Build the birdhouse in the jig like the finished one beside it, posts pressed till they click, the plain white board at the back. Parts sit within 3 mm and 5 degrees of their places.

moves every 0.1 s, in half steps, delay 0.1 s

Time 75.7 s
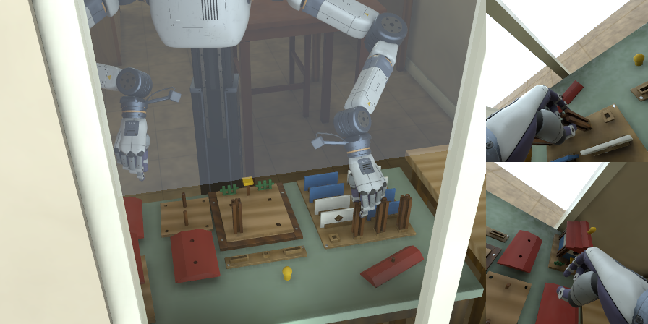C535 R427713551500600500494500400011t515528625i515565625m506543574r490540566l479539559e351658610 L563740541500600500471500596009t515469624i518435624m506456574r490460566l479461559e590664636

Lt500492498i501504499
Lt499492498
Lt499492498
hold
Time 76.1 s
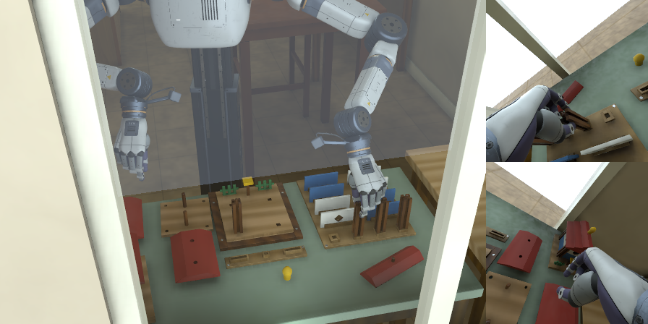C535 R427713551500600500494500400011t515528625i515565625m506543574r490540566l479539559e351658610 L563740541500600500471500596007t514467624i518435624m506456574r490460566l479461559e590664636

Lt500492498
hold
hold
L500494500
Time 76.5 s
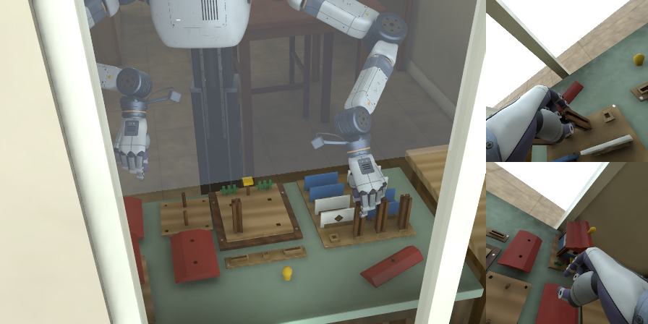C535 R427713551500600500494500400011t515528625i515565625m506543574r490540566l479539559e351658610 L563740541500600500471500596006t513466624i519434625m506456574r490460566l479461559e590664636

L500486500
L502472501
L500462500
L494450500
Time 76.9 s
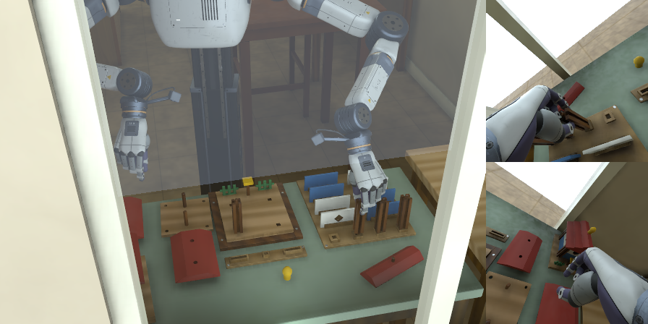C535 R427713551500600500494500400011t515528625i515565625m506543574r490540566l479539559e351658610 L563736541500600500471500596006t513466624i519434625m506456574r490460566l479461559e590663637

L480448505
L454452510499498502500
L425464515499496502500
L403478519500496500500e484518477
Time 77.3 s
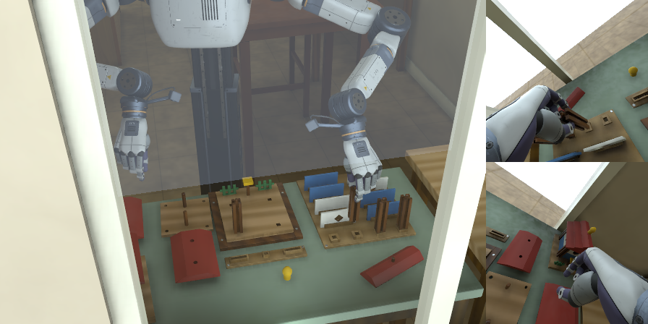C535 R427713551500600500494500400011t515528625i515565625m506543574r490540566l479539559e351658610 L557727542500600499470501595006t513466624i519434625m506456574r490460566l479461559e592660637

L392490522500496500500
L390498521500496500500
L390500521500496500500
L392504522500496500500
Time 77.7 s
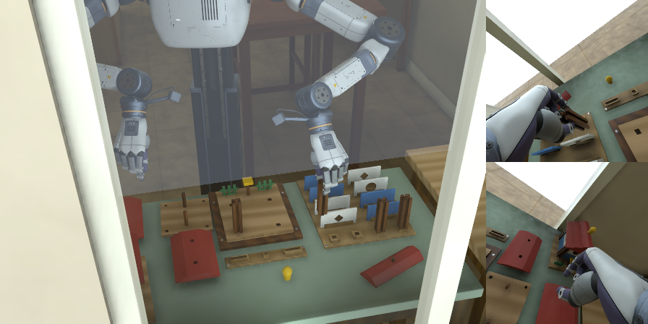C535 R427713551500600500494500400011t515528625i515565625m506543574r490540566l479539559e351658610 L537725546500600499467501594006t513466624i519434625m506456574r490460566l479461559e587666632

L397506521498496499500
L410514519498496499500e451542466
L425524516
L447532510500498500500
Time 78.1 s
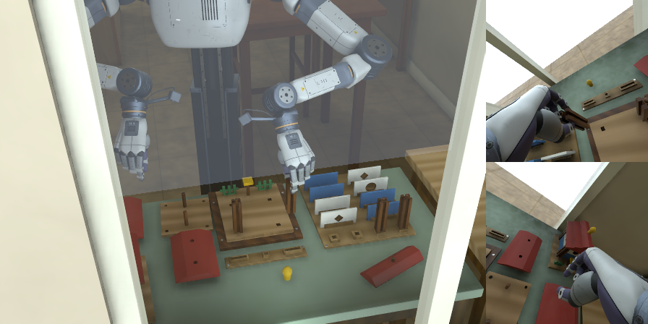C535 R427713551500600500494500400011t515528625i515565625m506543574r490540566l479539559e351658610 L518726550500600498464502593006t513466624i519434625m506456574r490460566l479461559e578675625

L467540507
L484536504499498502500
L493530502
L500516500
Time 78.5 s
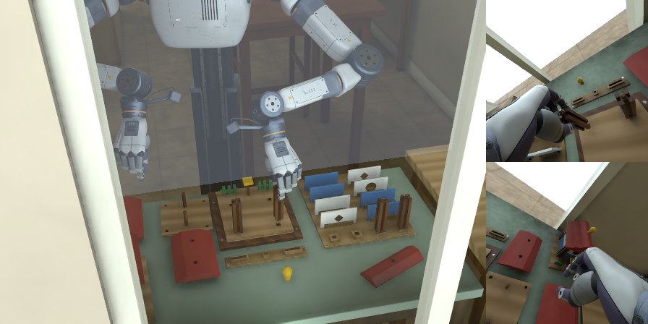C535 R427713551500600500494500400011t515528625i515565625m506543574r490540566l479539559e351658610 L512733551500600498463502593006t513466624i519434625m506456574r490460566l479461559e572681623

hold
hold
L500502500498502499500
L500506500496504499500
L499508502
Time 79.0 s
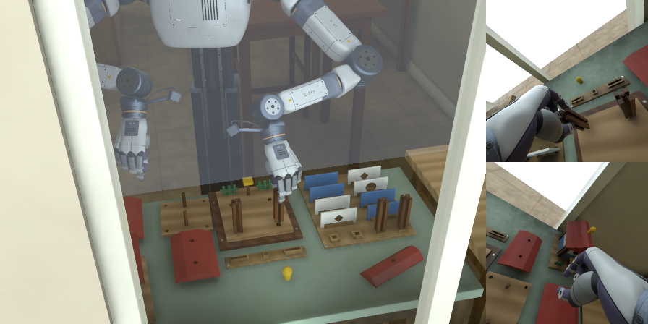C535 R427713551500600500494500400011t515528625i515565625m506543574r490540566l479539559e351658610 L512735551499600497464503593006t513466624i519434625m506456574r490460566l479461559e572681623

L500506500
L500508500
L500510500
L500510500
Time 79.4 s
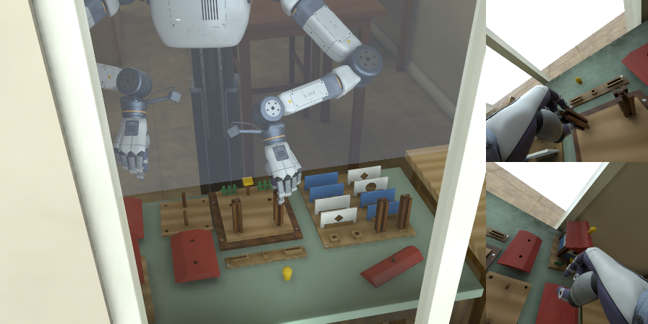C535 R427713551500600500494500400011t515528625i515565625m506543574r490540566l479539559e351658610 L512736551500600496465504594006t513466624i519434625m506456574r490460566l479461559e572682624

L500510500
L500510500
L500508500
L500504500
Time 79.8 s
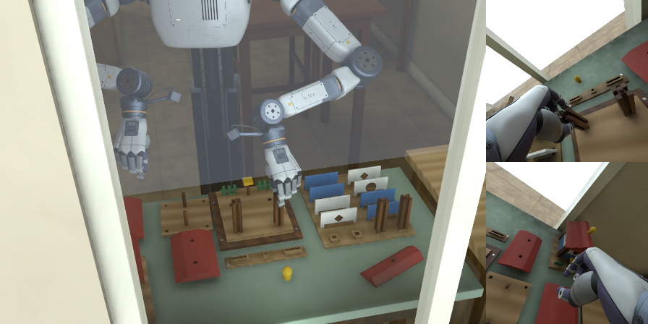C535 R427713551500600500494500400011t515528625i515565625m506543574r490540566l479539559e351658610 L512738551500600496465504594006t513466624i519434625m506456574r490460566l479461559e572683624

hold
hold
L500508500
L500516500
L500522500
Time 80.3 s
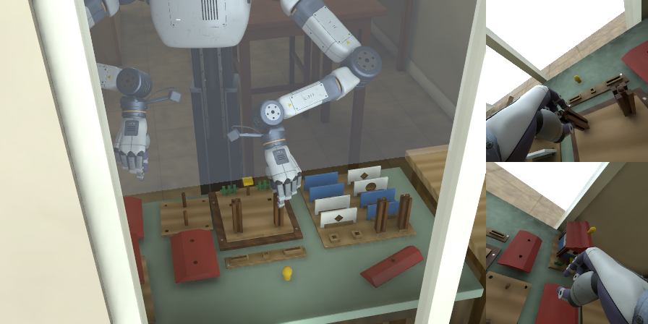C535 R427713551500600500494500400011t515528625i515565625m506543574r490540566l479539559e351658610 L512739551500600495465504594005t513465624i519434625m506456574r490460566l479461559e572683625

L500524500
L501530502i500503499
L502534501t501495499
L501534502
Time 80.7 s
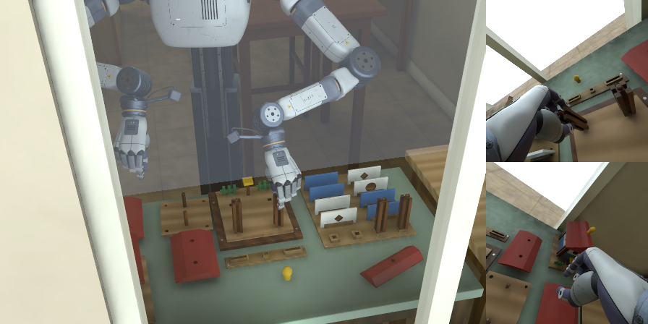C535 R426713552500600500494500400011t515528625i515565625m506543574r490540566l479539559e351658610 L511740551500600494465505593006t513466624i519434624m506456571r490460566l479461559e571684625

L501532502
L499524502
L501514502e503496497
L499506502
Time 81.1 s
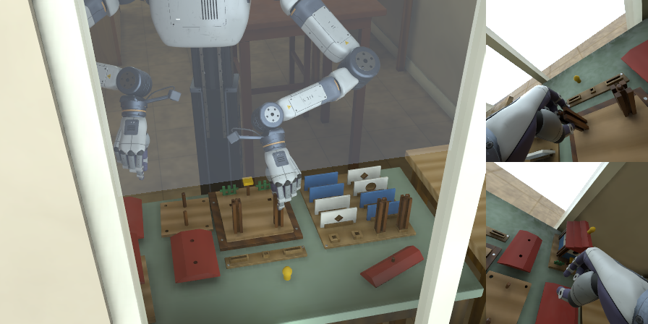C535 R426713552500600500494500400011t515528625i515565625m506543574r490540566l479539559e351658610 L512740551500600494465506593007t513467624i519435624m506455571r490460566l479461559e571684625

L499502502
L499502502
hold
L500502500
Lm500500501
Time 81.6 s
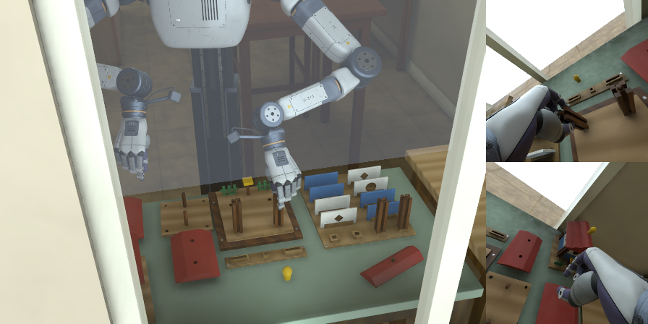C535 R427713551500600500494500400011t515528625i515565625m506543574r490540566l479539559e351658610 L511740551500600495465504594006t513466624i519434624m506456573r490460566l479461559e572683624

Lt501495499
Lt500497499i500502499
Lt500499500i500499500m500500501
Lt500502500i500498500m500500501
Lt500504500i500496501m500500501
Lt501517500i500488501
Lt501518500i498487501
Lt502513500i498492500m500501502
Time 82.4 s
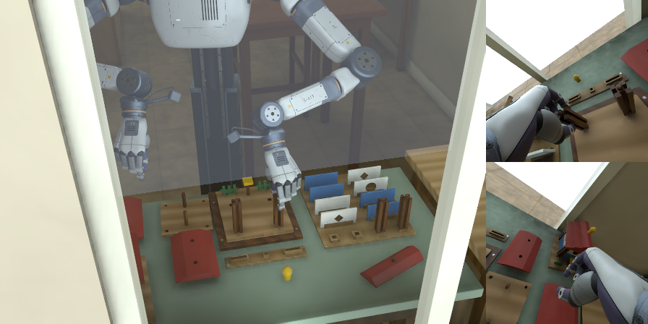C535 R427713551500600500494500400011t515528625i515565625m506543574r490540566l479539559e351658610 L511740551500600496465504594015t513472624i519428625m506456573r490460566l479461559e571683624

Li497500500
Li498502500
Lm500500502
L500502500
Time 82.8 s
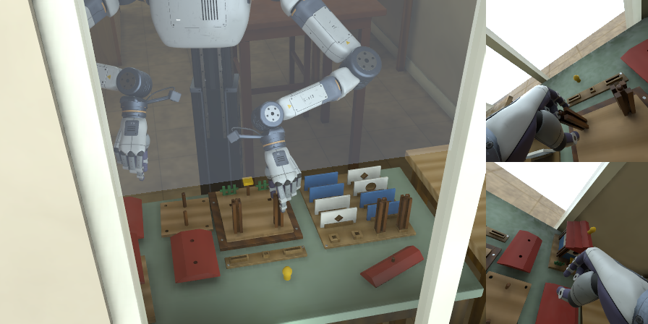C535 R427713551500600500494500400011t515528625i515565625m506543574r490540566l479539559e351658610 L511740551500600496465504594030t515485624i515422625m506457573r490460566l479461559e572683624

L502500501
L502494501m500500502
L500486500
L500470500
L500454500m500500499
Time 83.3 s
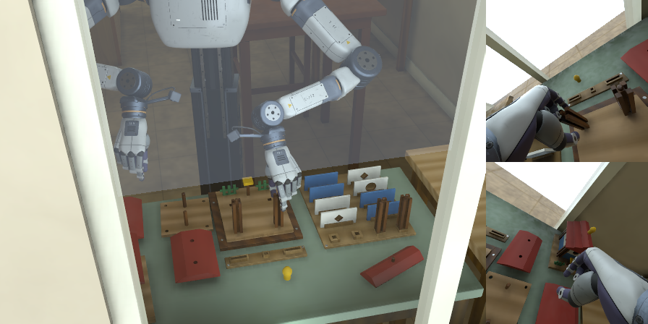C535 R427713551500600500494500400011t515528625i515565625m506543574r490540566l479539559e351658610 L512739552500600496465504594030t515485624i515422625m506457575r490460566l479461559e572682624

L513446497
L533450495
L565466491502502501500
L592480488e557446533
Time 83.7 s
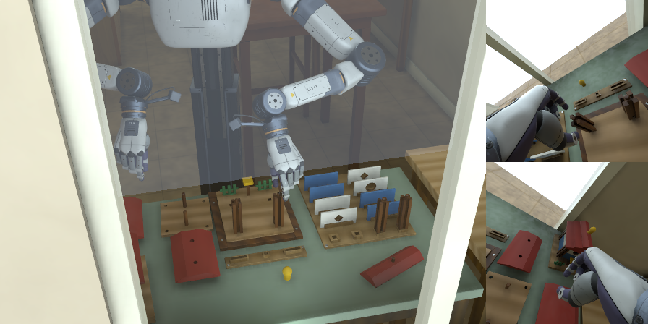C535 R426713551500600500494500400011t515528625i515565625m506543574r490540566l479539559e351658610 L514730551500600496465504594030t515485624i515422625m506457575r490460566l479461559e575679624

L611492487502504501500e562438540
L620496486502504501500
L620498486502504501500
L620500486502504501500
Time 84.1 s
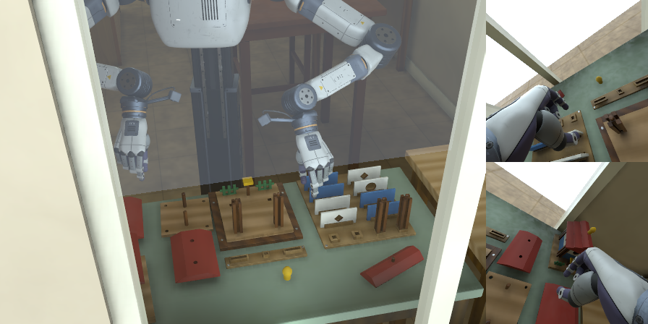C535 R427713551500600500494500400011t515528625i515565625m506543574r490540566l479539559e351658610 L534727549499600497467502594030t515485624i515422625m506457575r490460566l479461559e586668631

L618502487502504499500
L618500487
L610500487502502501500
L599502488502502501500
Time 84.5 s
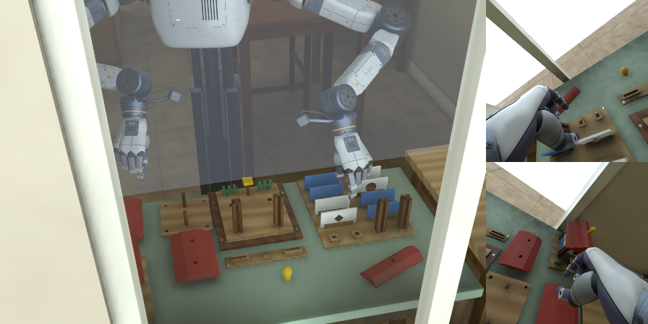C535 R427713551500600500494500400011t515528625i515565625m506543574r490540566l479539559e351658610 L557727546500600499469501595030t515485624i515422625m506457575r490460566l479461559e593658639

L582504489
L569508492501502498500
L549512495500502500500
L532518496
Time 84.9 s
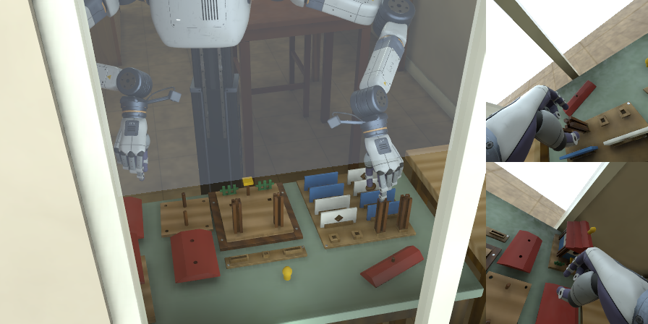C535 R427713551500600500494500400011t515528625i515565625m506543574r490540566l479539559e351658610 L574728544500600500471500596030t515485624i515422625m506457575r490460566l479461559e596654642

L515516498
L506510500
hold
L500500500
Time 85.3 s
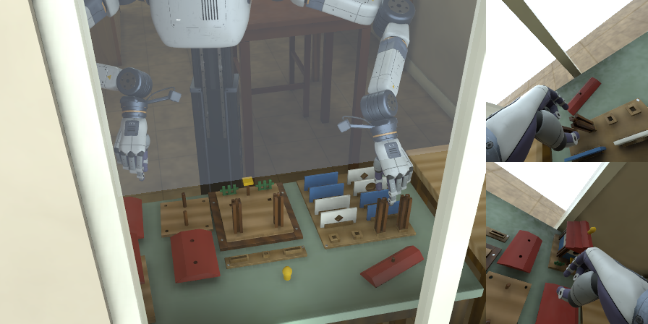C535 R427713551500600500494500400011t515528625i515565625m506543574r490540566l479539559e351658610 L579730544499600500471500596030t515485624i515422625m506457575r490460566l479461559e596654643

hold
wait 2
L498514499t501495500i500505500
L498526499501498498500
L499536502t500495500i500505500
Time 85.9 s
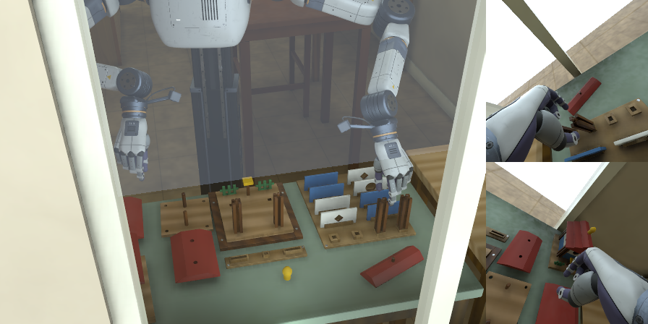C535 R427713551500600500494500400011t515528625i515565625m506543574r490540566l479539559e351658610 L578731544499600500471500596029t515484624i515423625m506457575r490460566l479461559e595655642

L500536500t500496500i500505500
L500530500t500496500i500505500
L500522500t500496500e496504493
L500512500i500503499
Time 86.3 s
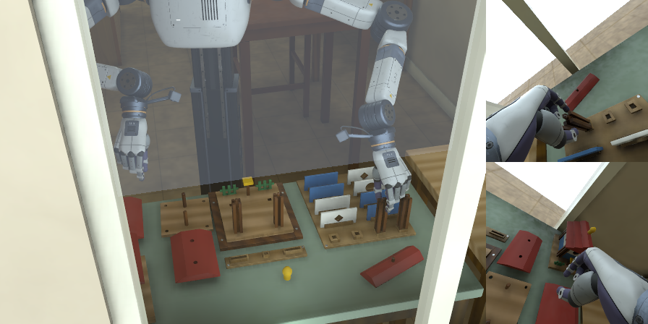C535 R427713551500600500494500400011t515528625i515565625m506543574r490540566l479539559e351658610 L578738544500600500470500596020t515478624i515429625m506457574r490460566l479461559e594658641

L498508499t500493499i500507499m500500498r500500497l500500498
Lt500498500i500502500m500499500r500500499l500501500
Lt500495499i500505499m500499498r500500498l500500499
L502500501t500502500i500497500m500499501r500500502l500500501
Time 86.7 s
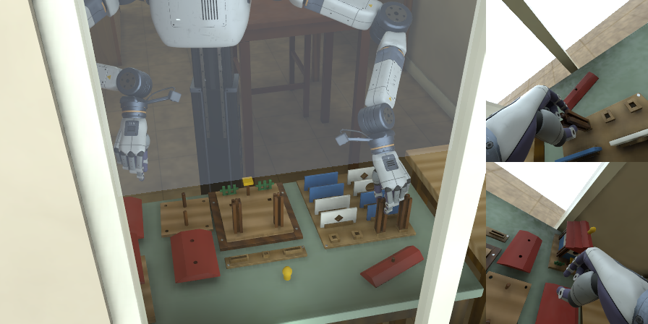C535 R427713551500600500494500400011t515528625i515565625m506543574r490540566l479539559e351658610 L578740544500600500470500596012t515473624i516435625m506457573r490460565l479461558e594658640

Lm500500501l500500501
hold
Lt499498501i501502500
Lt500496500i502504499
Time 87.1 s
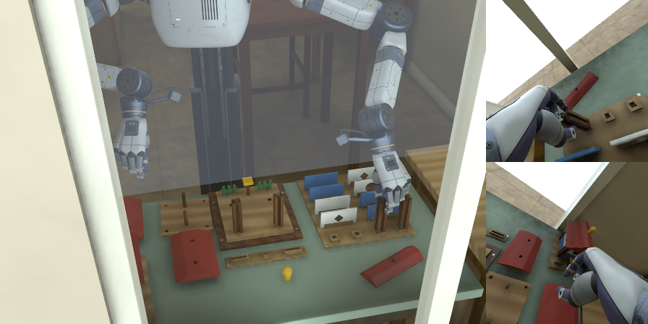C535 R427713551500600500494500400011t515528625i515565625m506543574r490540566l479539559e351658610 L578740544500600500470500596015t515474624i516432625m506456574r490460566l479461559e594658640

Lt500495500
Lt500494499i501504499
Lt500494499i501504499
Lt500493499
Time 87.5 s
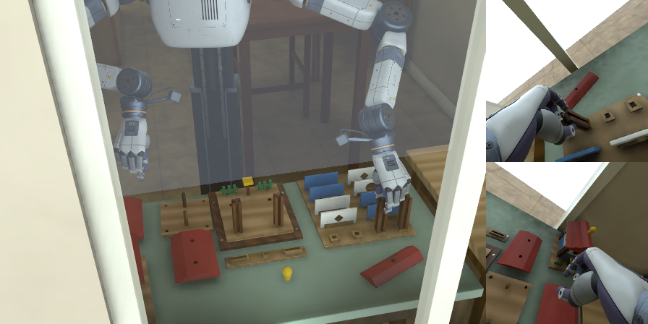C535 R427713551500600500494500400011t515528625i515565625m506543574r490540566l479539559e351658610 L578740544500600500470500596009t515470624i518436624m506456574r490460566l479461560e594658641

Lt500492498
hold
Lt500492498
Lt500492498
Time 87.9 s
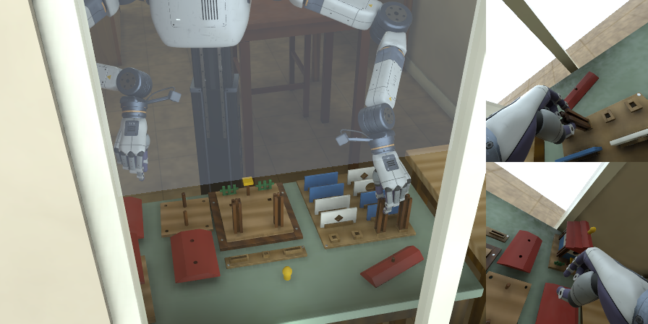C535 R427713551500600500494500400011t515528625i515565625m506543574r490540566l479539559e351658610 L578740544500600500470500596007t514467624i518435624m506456574r490460566l479461560e594658641

hold
hold
L500494500
L500486500
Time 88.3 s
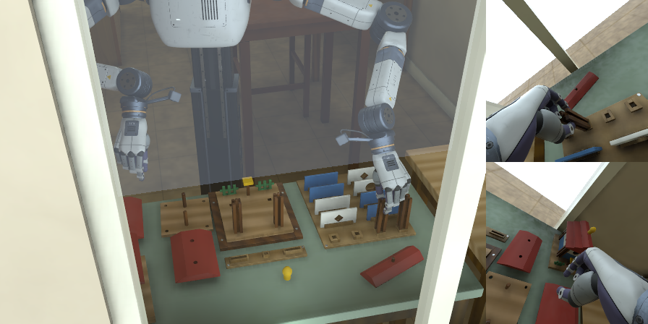C535 R427713551500600500494500400011t515528625i515565625m506543574r490540566l479539559e351658610 L578740544500600500470500596006t514466624i518434624m506456574r490460566l479461560e594658641

L500472500
L500460500
L498446501
L493436502
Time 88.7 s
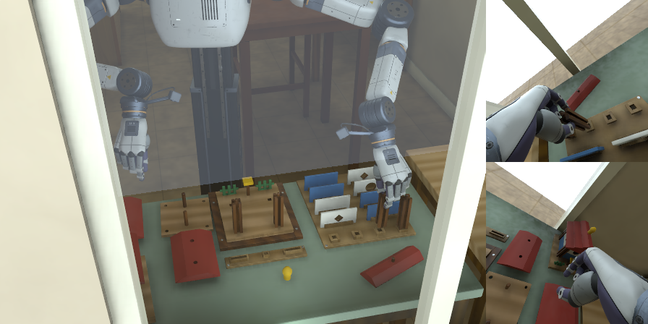C535 R427713551500600500494500400011t515528625i515565625m506543574r490540566l479539559e351658610 L579734544500600500470500595006t514466624i518434624m506456574r490460566l479461560e595656641

L469430508
L444434516
L414458526499500502500
L396482531
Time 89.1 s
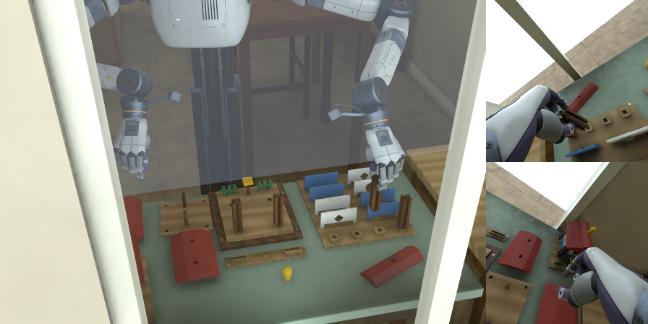C535 R427713551500600500494500400011t515528625i515565625m506543574r490540566l479539559e351658610 L571721546500600500470500595006t513466624i518434624m506456574r490460566l479461560e597651643

L387504535498500499500
L385512534498500499500
L385516534
L385516532e472550465
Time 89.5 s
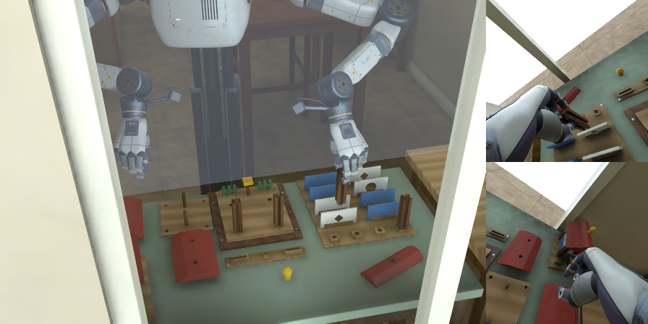C535 R427713551500600500494500400011t515528625i515565625m506543574r490540566l479539559e351658610 L549721553500600498470502595006t513466624i518434624m506456574r490460566l479461560e595655641

L385516532498500499500e465554461
L385516534
L387516535
L385516534500500500500
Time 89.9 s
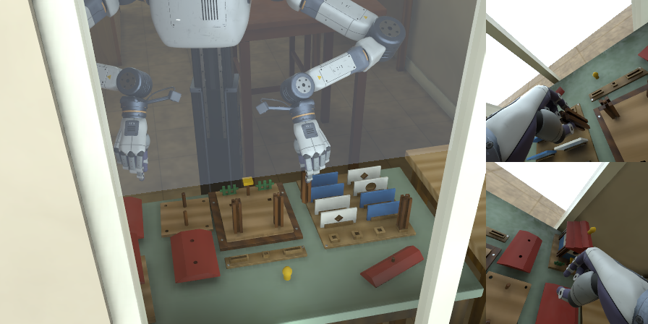C535 R427713551500600500494500400011t515528625i515565625m506543574r490540566l479539559e351658610 L527724559500600497470503595006t513466624i518434624m506456574r490460566l479461560e588666634

L385516534
L385516534498498499500e427566457
L389514534
L393514533
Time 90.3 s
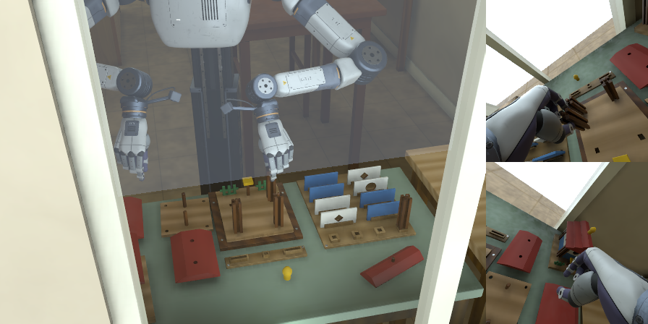C535 R427713551500600500494500400011t515528625i515565625m506543574r490540566l479539559e351658610 L505727566501600496469504595006t513466624i518434624m506456574r490460566l479461560e575680626

L403516529
L414516526499500502500
L431518522498500501500
L445520518e453524489
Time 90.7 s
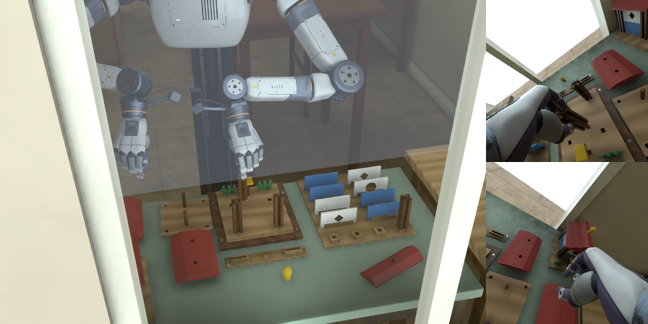C535 R427713551500600500494500400011t515528625i515565625m506543574r490540566l479539559e351658610 L486730571500600496469504595006t513466624i518434624m506456574r490460566l479461560e560690621

L464522511
L481520503
L493514502
hold
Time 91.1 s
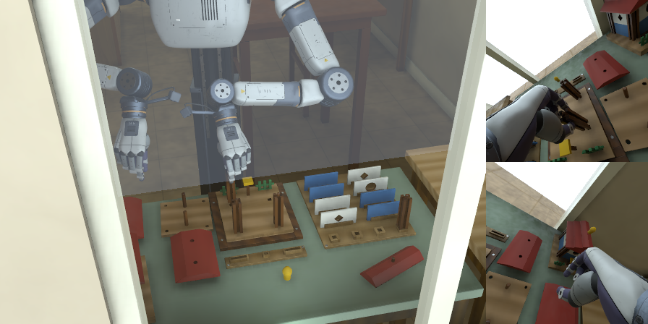C535 R427713551500600500494500400011t515528625i515565625m506543574r490540566l479539559e351658610 L480734573500600495469505595006t513466624i518434624m506456574r490460566l479461560e553694619

hold
hold
L500502500502498501500
L500506500
L500508500
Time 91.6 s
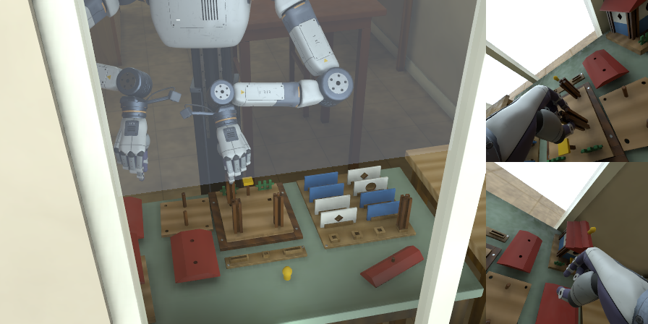C535 R427713551500600500494500400011t515528625i515565625m506543574r490540566l479539559e351658610 L480735573500600496468504595006t513466624i518434624m506456574r490460566l479461560e553695620

L502508501
L502508501
L500510500
L500510500
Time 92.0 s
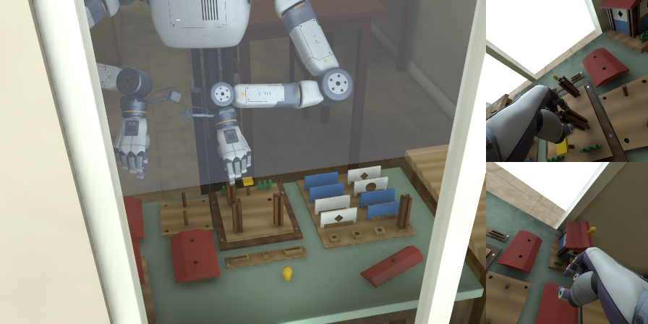C535 R427713551500600500494500400011t515528625i515565625m506543574r490540566l479539559e351658610 L480737573500600496468504595006t513466624i518434624m506456574r490460566l479461560e553695620

L500510500
L500510500
L500508500
hold
